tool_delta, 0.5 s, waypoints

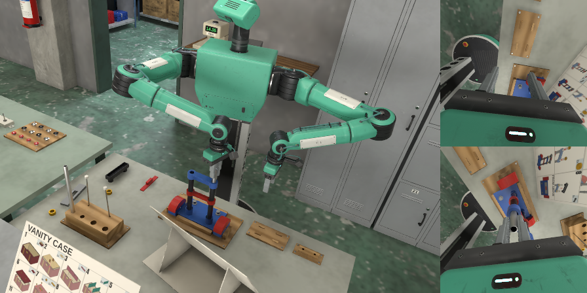R 66 842 1082, 0 100 0, -68 0 -73, 15. L 293 901 1113, -1 100 1, -46 0 -89, 60. Base. Camera 1141, 6 55 83, 99 -10 0

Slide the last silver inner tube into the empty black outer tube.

R498503468499500500521 L500500500500500500500 B500500500
